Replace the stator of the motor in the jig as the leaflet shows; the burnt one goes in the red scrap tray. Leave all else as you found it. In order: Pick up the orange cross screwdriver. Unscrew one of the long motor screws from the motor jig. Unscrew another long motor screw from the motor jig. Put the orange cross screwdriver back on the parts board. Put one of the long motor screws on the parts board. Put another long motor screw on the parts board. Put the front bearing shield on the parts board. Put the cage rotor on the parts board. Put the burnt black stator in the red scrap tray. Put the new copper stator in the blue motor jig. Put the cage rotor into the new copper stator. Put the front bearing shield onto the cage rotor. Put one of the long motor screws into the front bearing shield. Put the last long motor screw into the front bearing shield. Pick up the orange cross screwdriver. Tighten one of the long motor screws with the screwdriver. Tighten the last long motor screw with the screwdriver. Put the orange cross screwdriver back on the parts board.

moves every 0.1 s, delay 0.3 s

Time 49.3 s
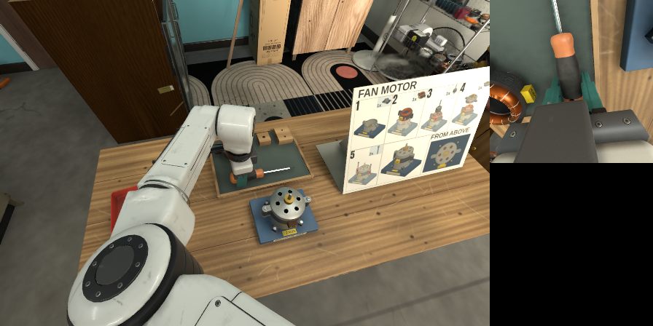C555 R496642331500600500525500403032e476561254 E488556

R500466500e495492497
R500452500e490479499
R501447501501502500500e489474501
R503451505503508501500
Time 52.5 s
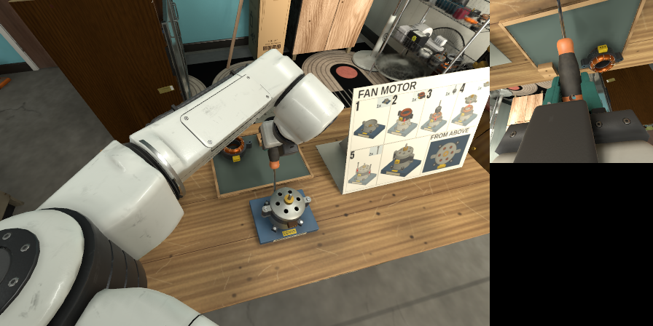C555 R517606335491592539403500477031e468542250 E488556

R506497472480500495500
R505498478483500497500
R503498486489500498500
R502499492493500499500
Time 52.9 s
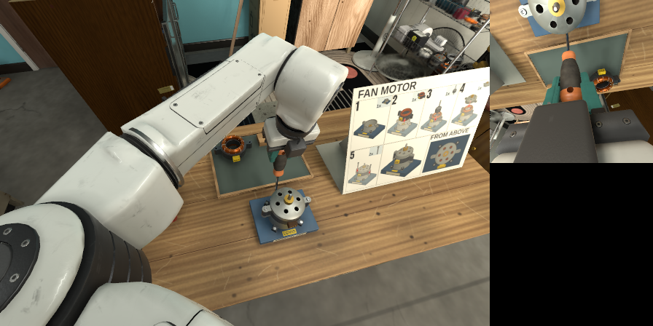C555 R520604323497599513403501477032e469541252 E488556

R501495497
R500483501e503497507
R499468503e503497507
R499454502e502498505
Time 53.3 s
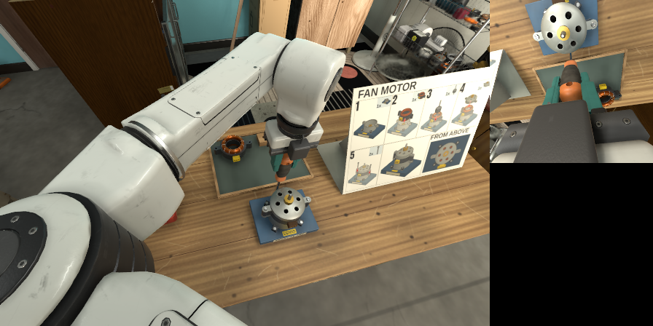C555 R521603318500600503403500477031e469540253 E488556

R502448501e501497504
R508450494e504498508
R517461487e505497510
R531480478
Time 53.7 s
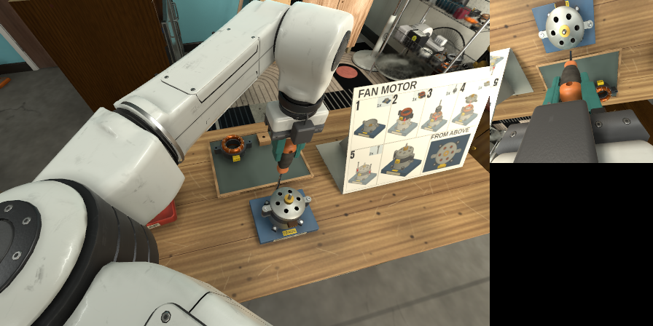C555 R521591319500600500403500477031e470539255 E488556

R540496472
R539503472e504499509
R531503477e503494508
R520501485
